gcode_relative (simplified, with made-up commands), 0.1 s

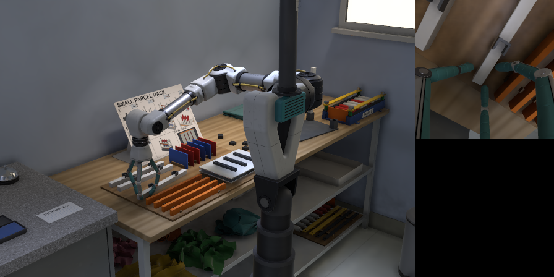R 536 92 28, 0 0 -100, -100 -9 0, 45, tips 0 -29 199, 25 15 199, -25 14 199. Base. Camera -827 1324 945, 60 -71 -36, -76 -64 0

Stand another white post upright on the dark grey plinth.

G91 G1 X-0.1 Y0.4 Z-2.1
